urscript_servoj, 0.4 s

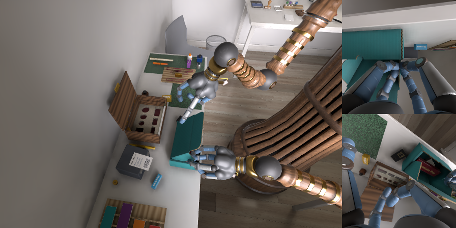R joints -30 28 9 108 -14 -114 -46, 709 -28 179, 38 -1 -93, 49 85 19, 195, tips 0 -138 163, -27 0 127, 0 112 178, -47 0 179. L joints 87 35 -105 113 30 -35 -40, 742 207 98, 82 -38 -42, 3 77 -64, 4, tips 0 12 173, 8 -2 176, -3 -12 177, -14 1 178. Torso joints 377. Base. Camera 859 462 831, -7 -57 -82, -99 15 -2
servoj([-0.5227, 0.4806, 0.1628, 1.8925, -0.2433, -1.9880, -0.7957]) # right
rq_move(0) # right
set_thumb([0.000, -0.138, 0.163]) # right
set_index([-0.027, 0.000, 0.127]) # right
set_middle([0.000, 0.112, 0.178]) # right
set_ring([-0.047, 0.000, 0.179]) # right
servoj([1.5229, 0.6146, -1.8397, 1.9639, 0.5160, -0.6096, -0.7000]) # left
rq_move(249) # left
set_thumb([0.000, 0.012, 0.173]) # left
set_index([0.008, -0.002, 0.176]) # left
set_middle([-0.003, -0.012, 0.177]) # left
set_ring([-0.014, 0.001, 0.178]) # left
set_torso([0.377])
set_base([0.000, 0.000, 0.0000])

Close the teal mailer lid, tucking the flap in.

servoj([-0.7980, 0.7187, 0.5616, 1.6496, -0.4996, -2.0174, -1.0287]) # right
set_thumb([0.000, -0.143, 0.159]) # right
set_index([-0.027, 0.000, 0.118]) # right
set_middle([0.000, 0.125, 0.171]) # right
servoj([1.5183, 0.6172, -1.8357, 1.9648, 0.5185, -0.6152, -0.6994]) # left
rq_move(255) # left
set_thumb([0.002, 0.008, 0.170]) # left
set_index([-0.011, 0.002, 0.163]) # left
set_middle([-0.001, 0.007, 0.164]) # left
set_ring([0.002, -0.010, 0.167]) # left
set_torso([0.376])
set_base([0.000, 0.000, -0.0002])
